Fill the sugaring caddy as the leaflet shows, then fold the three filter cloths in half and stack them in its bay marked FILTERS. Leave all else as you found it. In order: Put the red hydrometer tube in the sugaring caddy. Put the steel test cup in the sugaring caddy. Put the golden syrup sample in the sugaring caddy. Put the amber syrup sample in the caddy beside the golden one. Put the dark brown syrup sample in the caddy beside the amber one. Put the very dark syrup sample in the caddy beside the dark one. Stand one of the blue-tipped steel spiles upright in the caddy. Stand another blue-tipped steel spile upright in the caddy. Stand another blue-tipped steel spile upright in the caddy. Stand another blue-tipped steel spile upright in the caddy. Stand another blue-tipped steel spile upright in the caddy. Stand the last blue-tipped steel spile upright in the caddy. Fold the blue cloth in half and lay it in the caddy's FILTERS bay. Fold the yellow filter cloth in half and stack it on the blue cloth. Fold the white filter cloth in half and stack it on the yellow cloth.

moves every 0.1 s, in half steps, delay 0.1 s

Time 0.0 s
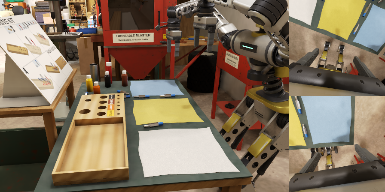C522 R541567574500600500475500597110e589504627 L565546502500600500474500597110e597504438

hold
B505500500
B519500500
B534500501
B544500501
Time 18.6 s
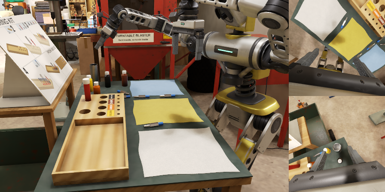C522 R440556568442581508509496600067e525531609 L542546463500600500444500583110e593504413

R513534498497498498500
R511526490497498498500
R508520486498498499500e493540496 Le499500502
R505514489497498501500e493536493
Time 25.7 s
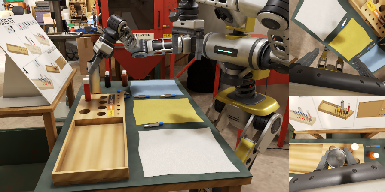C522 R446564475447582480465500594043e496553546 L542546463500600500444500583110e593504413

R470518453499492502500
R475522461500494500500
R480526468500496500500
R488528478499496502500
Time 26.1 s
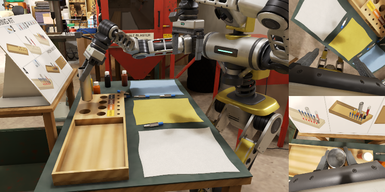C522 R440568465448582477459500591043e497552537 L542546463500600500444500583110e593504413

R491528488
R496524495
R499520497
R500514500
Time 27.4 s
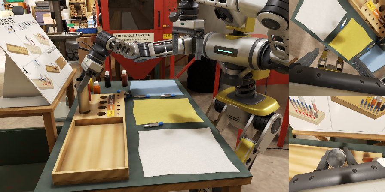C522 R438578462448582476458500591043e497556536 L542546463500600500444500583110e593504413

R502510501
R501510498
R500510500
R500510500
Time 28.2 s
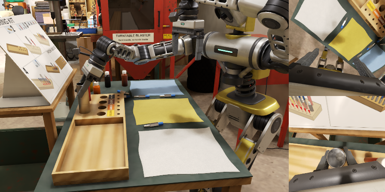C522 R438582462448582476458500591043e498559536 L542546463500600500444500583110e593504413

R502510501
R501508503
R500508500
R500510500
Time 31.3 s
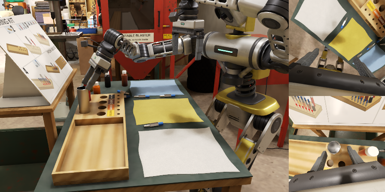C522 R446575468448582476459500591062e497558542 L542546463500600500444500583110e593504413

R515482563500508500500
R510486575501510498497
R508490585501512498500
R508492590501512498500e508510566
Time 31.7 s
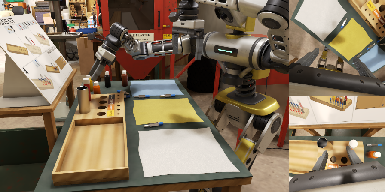C522 R449571482446582480465500594059e496558554 L542546463500600500444500583110e593504413

R505496590500512500500e512508568
R502502588500512500497
R495508587501510498500
R489512585501510498500
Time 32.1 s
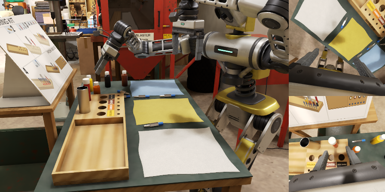C522 R449570501445582484473500596056e498559569 L542546463500600500444500583110e593504413

R483518584500508500500
R479524583500508500500
R475528581500508500500
R472530579498508499497
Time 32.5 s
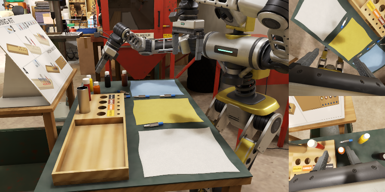C522 R445575520444582488479500598056e504559584 L542546463500600500444500583110e593504413

R471532581500508500500
R473530582501506498500
R474528576500506500500
R477524568500506500500
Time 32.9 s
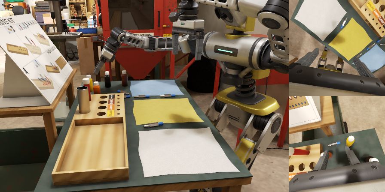C522 R439581537444582491484500599053e511556596 L542546463500600500444500583110e593504413

R481520557500506500500
R484516544
R491512530500502500500
R494508517500502500500
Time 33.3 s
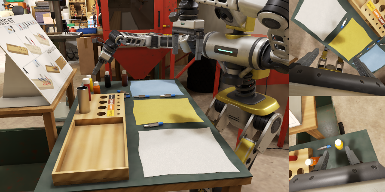C522 R435585548444582492487501599053e516554602 L542546463500600500444500583110e593504413

R497504508
hold
hold
R497504501
R493510500
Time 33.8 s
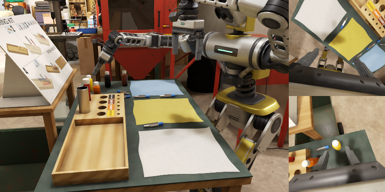C522 R435586550444582493488501599053e517553603 L542546463500600500444500583110e593504413

R485522498
R478530498502500501500
R473536497
R471540498502500501497
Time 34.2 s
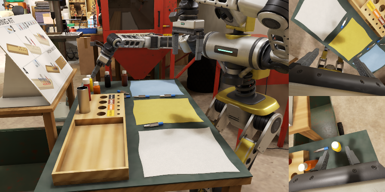C522 R432590549443582493488500599053e516555602 L542546463500600500444500583110e593504413

R472538499
R477534500
R482524498
R489514498
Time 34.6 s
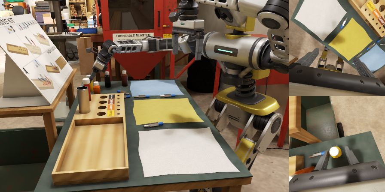C522 R426598549443582494488500599050e513559598 L542546463500600500444500583110e593504413

R496506500
hold
R500500500
hold
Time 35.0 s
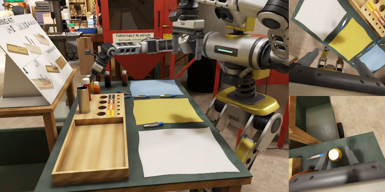C522 R425600549443582494488499599050e512560597 L542546463500600500444500583110e593504413

R500500500500500500460
R500498500500500500460
R500500500500500500460
R500500500
hold
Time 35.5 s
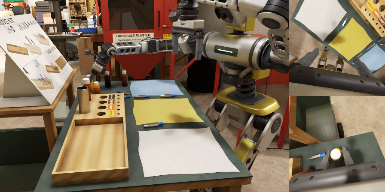C522 R425600549443582494488499599033e512560597 L542546463500600500444500583110e593504413

hold
R500496500
R500488500
R500476500
R500468500
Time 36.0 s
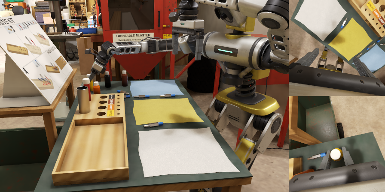C522 R425599549443582494488499599033e512560597 L542546463500600500444500583110e593504413

R500458500
R503452499
R510454495
R519460488
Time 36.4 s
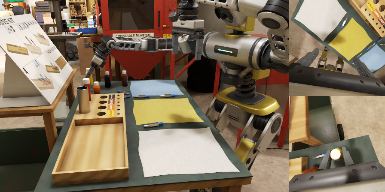C522 R425590549443582494488499599033e512558597 L542546463500600500444500583110e593504413

R531472481
R540480478
R549488474
R556494471
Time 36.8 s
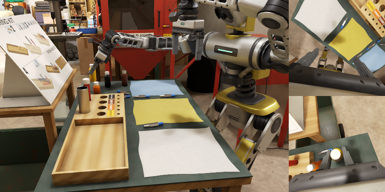C522 R432584545443582494488499599033e512556598 L542546463500600500444500583110e593504413

R559498466
R557498465
R553498460
R547498451500498500500
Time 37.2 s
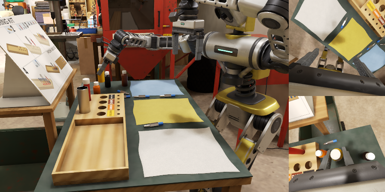C522 R443583538443582494488499599033e514555600 L542546463500600500444500583110e593504413

R541498438500496500500
R534498430500494500500
R528500421500494500500
R522500415498492499500
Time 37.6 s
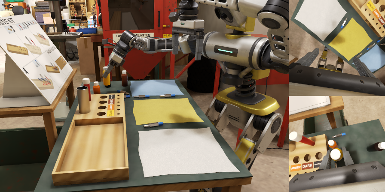C522 R453583524443582492485499599033e510558594 L542546463500600500444500583110e593504413

R519500413498492499500
R515500415500494500500
R511500418500494500500
R507500417500494500500
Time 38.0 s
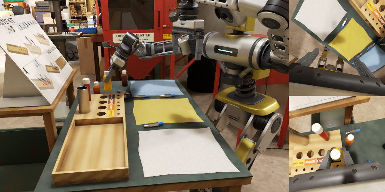C522 R457583505444582489480500598033e503563580 L542546463500600500444500583110e593504413

R503500419499494502500
R500502420
R500502420500496500500
R500502420500496500500
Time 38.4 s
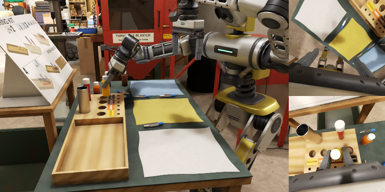C522 R458584488444582487477500597033e499565564 L542546463500600500444500583110e593504413

R501500423500494500500
R501500423
R501502423499496502500
R499504426499496502500
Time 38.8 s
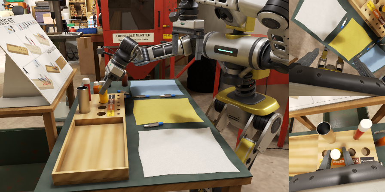C522 R458584473445582486474499597033e497564548 L542546463500600500444500583110e593504413

R500506439e509502444
R501508453500496500500
R501510468
R500508481
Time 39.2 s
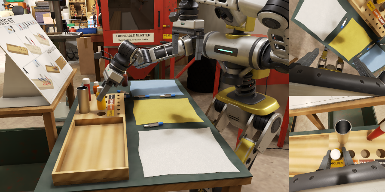C522 R458586460445582484472499596033e499564536 L542546463500600500444500583110e593504413

R500508493
R499506497
hold
hold
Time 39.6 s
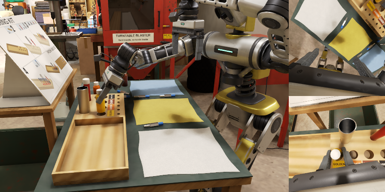C522 R458587457445582484471499596033e499564534 L542546463500600500444500583110e593504413

R502500501
hold
R500500500
R500502500
R500504500
R500508500
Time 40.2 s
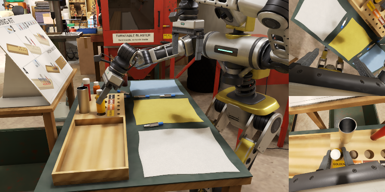C522 R458588457445582484471499596033e499564534 L542546463500600500444500583110e593504413

R500510500
R500512500
R500510500
R500510500
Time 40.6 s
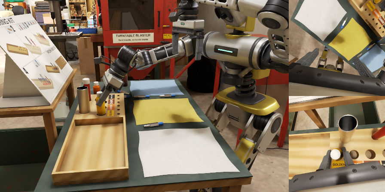C522 R458590457445582484471499596033e500565534 L542546463500600500444500583110e593504413

R500510500
R500510500
R500510500
R500510500
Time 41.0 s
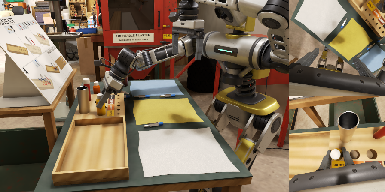C522 R458592457445582484471499596033e500566534 L542546463500600500444500583110e593504413

R500510500
R500510500
R500510500
R500510500
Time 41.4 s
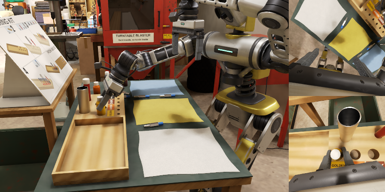C522 R458595457445582484471499596033e500567535 L542546463500600500444500583110e593504413

R500510500
R500510500
R500510500
R502508501
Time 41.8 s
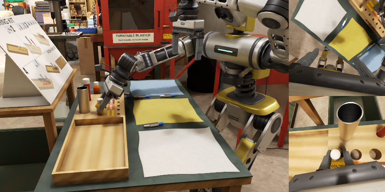C522 R458597457445582484471499596033e500568535 L542546463500600500444500583110e593504413

R502506501
hold
R500500500500500500500
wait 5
R500500500501500498513
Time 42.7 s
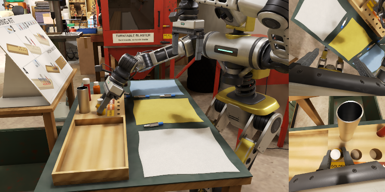C522 R458597457444582484471499596033e500569535 L542546463500600500444500583110e593504413

hold
R500500500
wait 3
R502496501
R505492503
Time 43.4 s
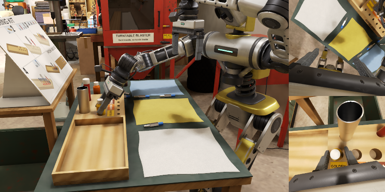C522 R458597457445582484471499596046e500568535 L542546463500600500444500583110e593504413

R510484504
R514478504
R520470505499500502500
R522466509
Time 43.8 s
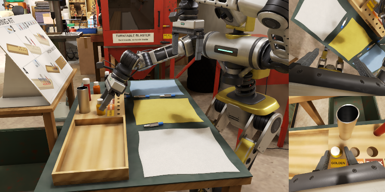C522 R460594458445582484471499596046e500567536 L542546463500600500444500583110e593504413

R521466515
R516468524e491482525
R508472540e488476542
R500478557
